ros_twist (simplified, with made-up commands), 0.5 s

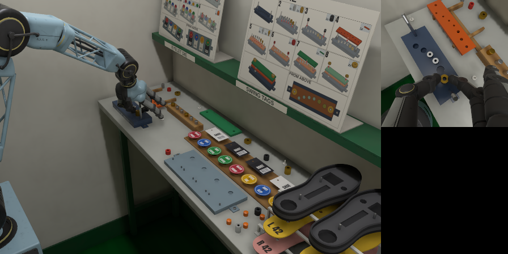R 695 238 54, 33 36 -87, 78 -63 3, 15, tips 0 -20 176, 30 101 174, 0 18 178, -30 95 177. Base. Camera 68 -1015 783, 50 70 -51, 81 -58 -1

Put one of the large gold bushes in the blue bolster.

twist: {linear: {x: -0.007, y: -0.009, z: -0.005}, angular: {x: 0.29, y: -0.20, z: 0.00}}
gripper: {position: 0.000}
thumb: {thumb_x: 0.000, thumb_y: 0.000, thumb_z: 0.000}
index: {index_x: 0.000, index_y: 0.000, index_z: 0.000}
middle: {middle_x: 0.000, middle_y: 0.000, middle_z: 0.000}
ring: {ring_x: 0.000, ring_y: 0.000, ring_z: 0.000}
cmd_vel: {linear: {x: 0.000, y: 0.000}, angular: {z: 0.000}}
